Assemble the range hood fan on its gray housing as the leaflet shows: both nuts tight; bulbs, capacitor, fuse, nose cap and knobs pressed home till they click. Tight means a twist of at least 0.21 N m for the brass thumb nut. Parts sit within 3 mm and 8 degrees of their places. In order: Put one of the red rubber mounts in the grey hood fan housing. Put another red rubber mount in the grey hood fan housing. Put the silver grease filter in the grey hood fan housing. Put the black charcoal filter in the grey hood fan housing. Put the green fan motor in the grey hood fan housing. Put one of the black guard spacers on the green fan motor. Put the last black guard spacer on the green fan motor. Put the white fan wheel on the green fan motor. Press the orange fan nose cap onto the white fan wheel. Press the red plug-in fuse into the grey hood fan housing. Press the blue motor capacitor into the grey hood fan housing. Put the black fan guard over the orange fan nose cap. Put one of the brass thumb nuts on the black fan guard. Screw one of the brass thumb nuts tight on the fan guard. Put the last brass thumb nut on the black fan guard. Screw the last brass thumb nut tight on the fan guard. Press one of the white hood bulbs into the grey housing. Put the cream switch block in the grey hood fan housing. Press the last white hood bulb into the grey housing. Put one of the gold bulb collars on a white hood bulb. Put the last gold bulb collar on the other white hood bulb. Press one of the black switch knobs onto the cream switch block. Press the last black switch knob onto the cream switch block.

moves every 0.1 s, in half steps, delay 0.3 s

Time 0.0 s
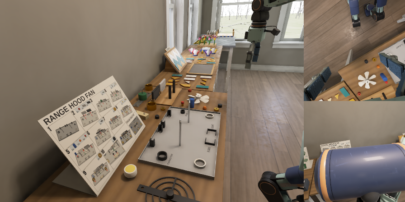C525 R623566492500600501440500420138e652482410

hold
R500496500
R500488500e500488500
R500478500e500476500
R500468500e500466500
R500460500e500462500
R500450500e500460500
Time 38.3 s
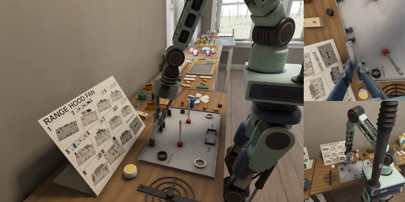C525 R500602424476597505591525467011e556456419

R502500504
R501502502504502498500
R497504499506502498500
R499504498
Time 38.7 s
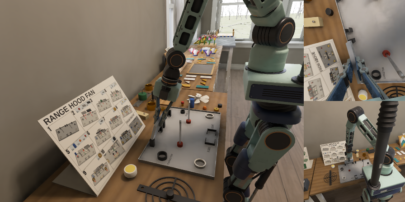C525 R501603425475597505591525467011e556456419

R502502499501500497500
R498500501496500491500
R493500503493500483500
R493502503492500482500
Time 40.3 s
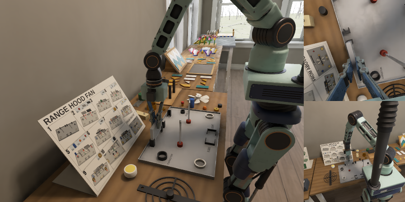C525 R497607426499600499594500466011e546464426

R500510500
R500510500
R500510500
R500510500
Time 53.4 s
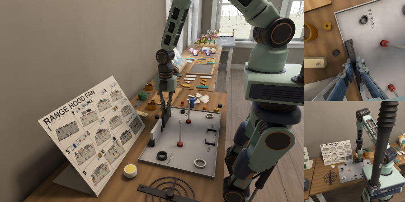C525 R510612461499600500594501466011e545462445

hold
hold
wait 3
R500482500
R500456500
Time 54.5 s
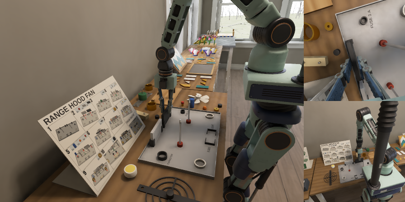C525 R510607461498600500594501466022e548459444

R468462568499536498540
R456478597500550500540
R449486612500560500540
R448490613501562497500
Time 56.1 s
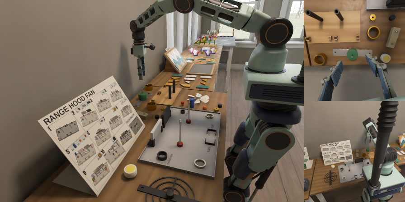C525 R477585533501600499485500401072e534489473

R499534498
R500516500501500502500
hold
hold
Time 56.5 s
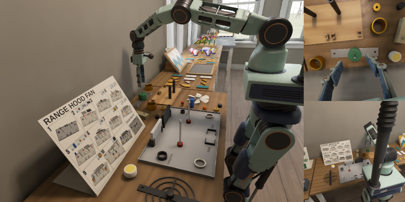C525 R475599535500600499481500402072e532498477

R500502500
R499516498
R499534498500502500500e493524499
R498550501e494534500
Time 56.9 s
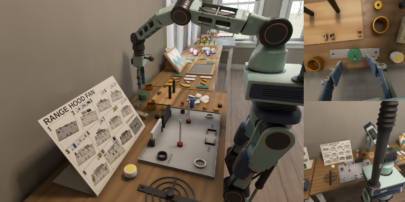C525 R475601535500600500481500402072e532498477

R498558501e495538504
R500558500
R499554498
R499542498
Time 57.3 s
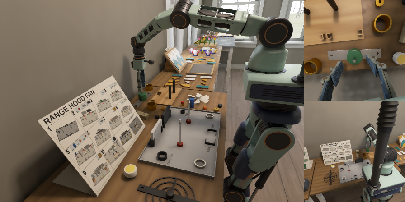C525 R475607535500600500480500402072e531503477

R500528500
R501514502
R500504500
hold
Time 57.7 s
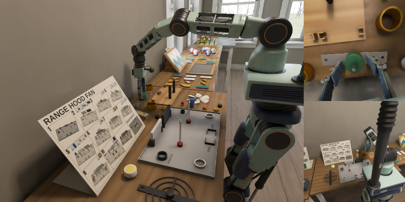C525 R475619535500600500480500402072e531511479

R499500498500502500472
hold
hold
hold
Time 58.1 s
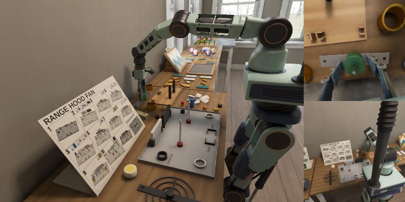C525 R475621535500600500480500402072e531512479

hold
hold
hold
hold
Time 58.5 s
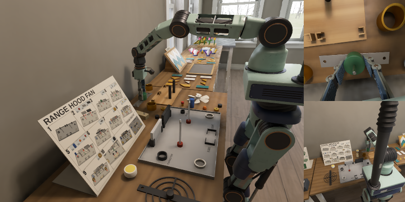C525 R475621535500600500479500402055e531512479

R504476494
R508450484
R520428459503498501500
R535428433
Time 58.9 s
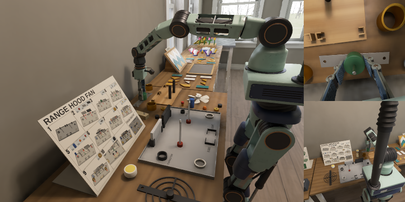C525 R475621535500600500479500402054e530510478

R546436409e507396419
R554446397499498498500e516404415
R558454391e524412418
R557458394499498498500e532420426
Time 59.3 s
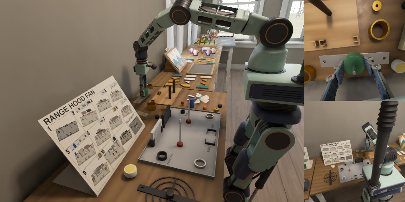C525 R479609527499600501480501402054e531495470

R555460394e538426430
R557462394498498496500e543432432
R557462394e549438436
R557462394499498498500e557438435
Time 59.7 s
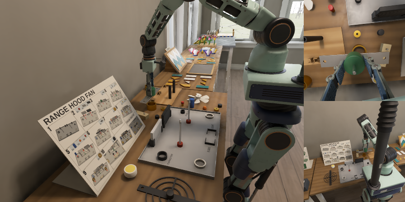C525 R492600504498600501481501402054e537474451

R557460394e561442440
R557462394497498499500e567446444
R557462392
R557462394499498498500
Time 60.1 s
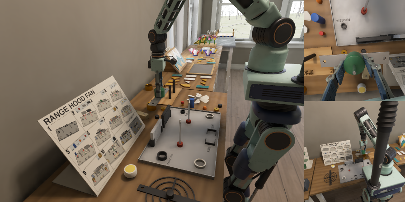C525 R504592481499600501483501401054e548459437

R557462392499498498500
R554468395499498498500
R548480408
R541494422
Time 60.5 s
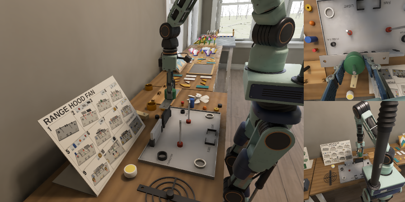C525 R517585457499600500484500401054e565448425

R527512450
R511522476
R503516492
hold
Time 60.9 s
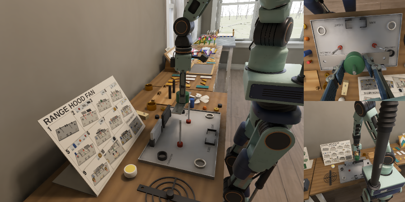C525 R529581435499600500485500401054e579442418

R500496500
R500496500500498500500
hold
R500498500
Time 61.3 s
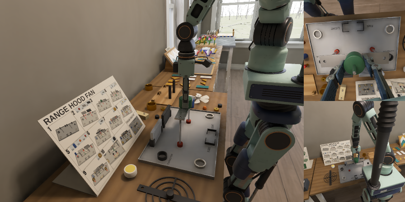C525 R530584434500600500485500401054e578443417

R500502500e495504493
R500506500e492508492
R500508500
R500508500
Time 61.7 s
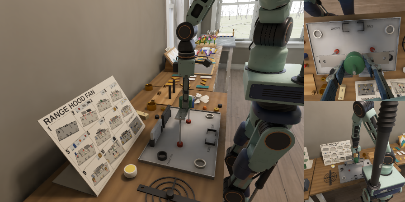C525 R530584434500600500486500401054e578443417

R502506499
R500506500
R501506502498500501500
R501508502
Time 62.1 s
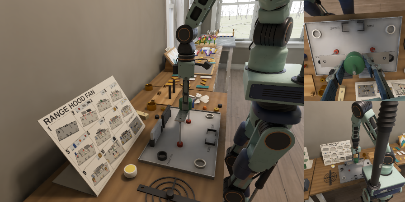C525 R530587434500600500486500401054e576444416

R500508500
R500508500
R500506500
R500506500
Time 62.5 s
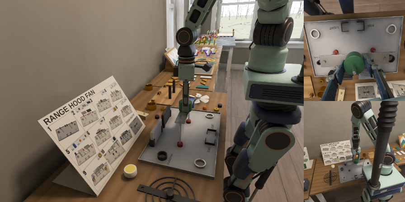C525 R530589434500600499486499401054e573445417

R502504499
hold
R500498500
hold
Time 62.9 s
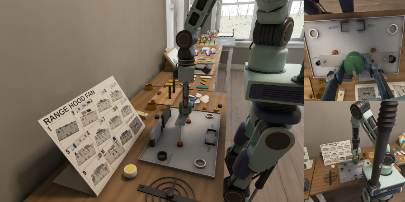C525 R530591434500600499486499401054e571446417

hold
R502516499
R503536501502500499500
R500556500
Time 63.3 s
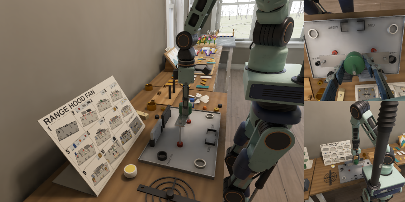C525 R530592433500600499486499401054e571446417

R500566500
R501568502
R501560502e444540526
R503544501e458532524
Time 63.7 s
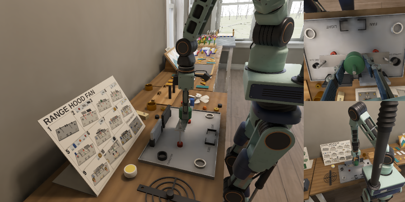C525 R530600433500600500486500401054e564451416

R500526500e475520519
R500510500e489510509
R502500499e499502503
hold
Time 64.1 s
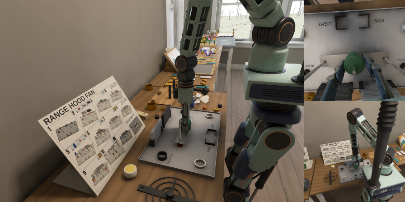C525 R530614434500600500486500401054e551460421

hold
hold
R500500500500500500511
hold
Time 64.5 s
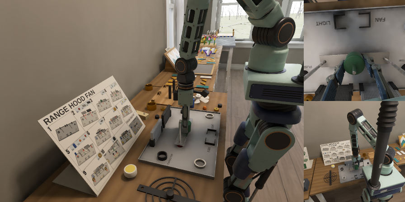C525 R530615434500600500486500401054e550461422

hold
hold
R500492500
R500470500
R500444500
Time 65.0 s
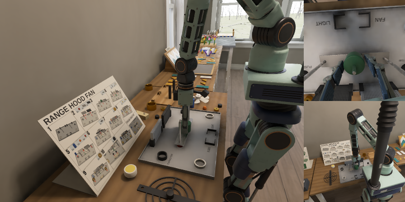C525 R530615433500600500486500401065e550461422

R500416500
R501400502
R499402509
R493424520e561466496
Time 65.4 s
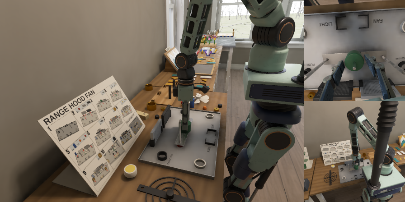C525 R530609434500600500486500401065e555456419

R486452538e526484506
R478474561502500499468
R471486590
R470492610
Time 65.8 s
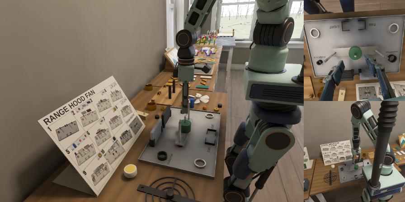C525 R529588437500600499486499401065e574445418

R473494617
R476492619e458514550
R479492620e460518549
R481492621e462520555
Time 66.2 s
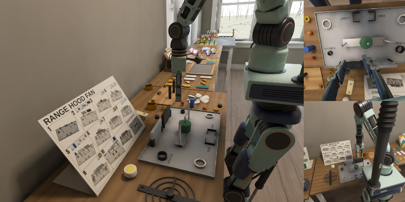C525 R524585453500600500486500401043e568445425

R489494619e468520557
R494492620e469520561
R497492623e472522564
R502494623e476526567
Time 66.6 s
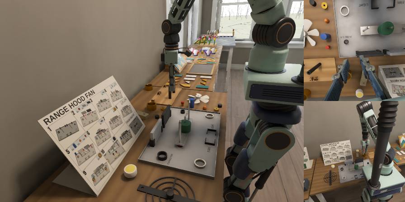C525 R519583480500600500486500401033e559449436

R505494621e478528568
R507496614e482528566
R509508600e483530563
R510526576e484532554
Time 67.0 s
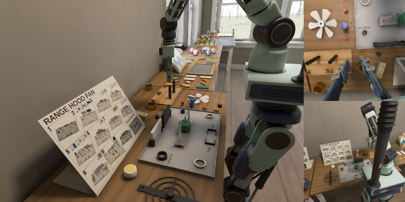C525 R518582506500600500486500401033e553454451

R505544543501500502500e482532540
R502556521e479532528
R500552506
R500540500
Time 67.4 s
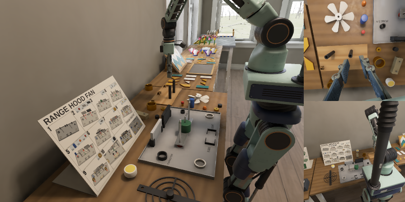C525 R520584528500600500486500401033e549461464

R499520498
hold
R500500500
hold
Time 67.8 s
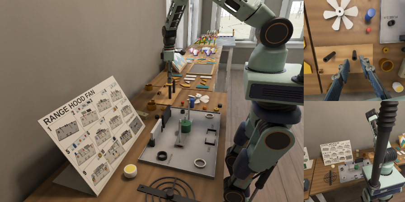C525 R520594531500600500486500401033e545467470

R500504500
R500518500
R500532500
R498542501
R498542501
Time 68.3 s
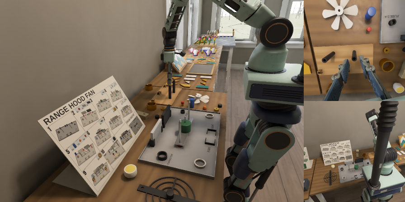C525 R520595531499600500486500401033e545468470

R501534502
R502524499
hold
R500502500
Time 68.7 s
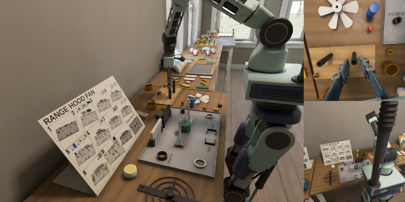C525 R520604531500600500486500401033e543472473

hold
R500500500500500500474
hold
hold
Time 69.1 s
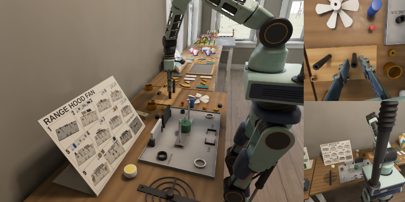C525 R520607531500600500486500401033e542474474

hold
hold
hold
hold
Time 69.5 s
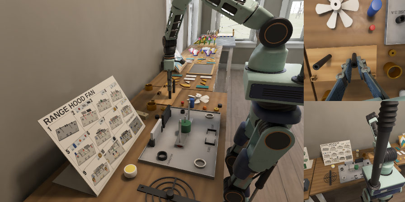C525 R520607531500600500486500401017e542474474

hold
R500474500
R500446500
R501422497e519460468
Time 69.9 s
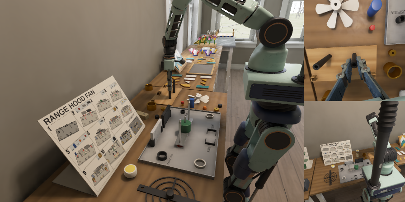C525 R520607531500600500486500401016e542474474

R499416492499498498500
R498424470499494498500
R500440444499490498500
R502458412500486500500
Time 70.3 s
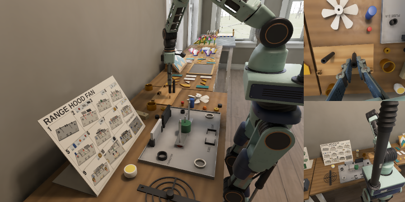C525 R520594531499600500486500401016e545468470

R499466390500482500500
R500472381499480498500e536454426
R501474378499480498500e540460429
R500474376499480498500e548460434
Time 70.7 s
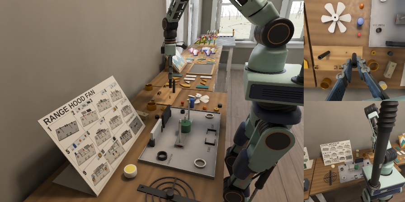C525 R520582516499600501495501400016e552456459

R501474378497480499500e554466443
R502474380497480499500e555470449
R501472378497478499500
R500472376499478498500
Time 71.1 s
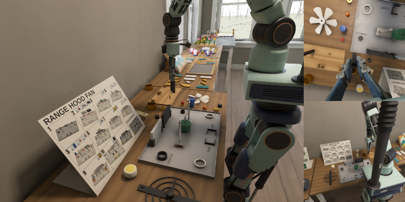C525 R520576489499600501510501401016e562446443

R500474376499480498500
R500474376497480499500
R502472380497480499500
R502472380497480499500
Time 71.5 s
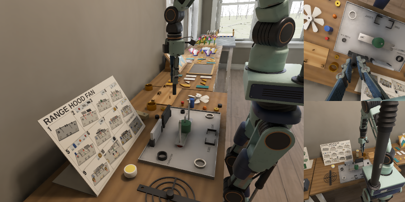C525 R521570462500600501526501403016e575440433

R499474379498480501500e534494477
R500476381500480500500
R501476389499482498500
R501486415497486499500
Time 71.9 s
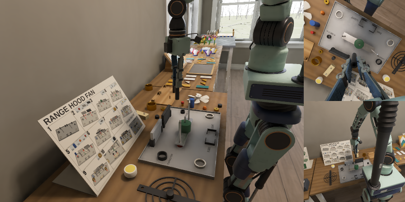C525 R521564436500600500540500408016e586436429

R499502442498490501500
R499530468498494501500
R498552486
R498554496
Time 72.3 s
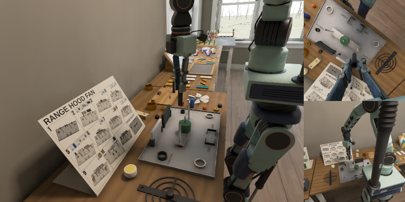C525 R522561414500600501551501414016e590436424

R500544500
R501524502
hold
hold
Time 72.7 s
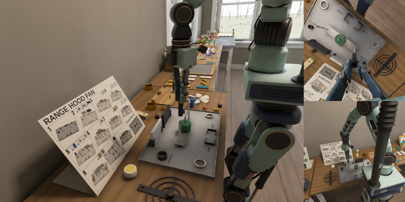C525 R522570411500600500552500415016e585439418

hold
R500502500
R500508500
R502512499
R500512500
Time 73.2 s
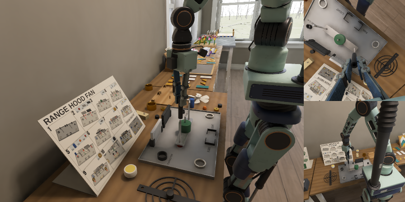C525 R522572411500600500552500415016e583440417

R500510500
R500510500
R500510500e494504492
R500510500e494506492
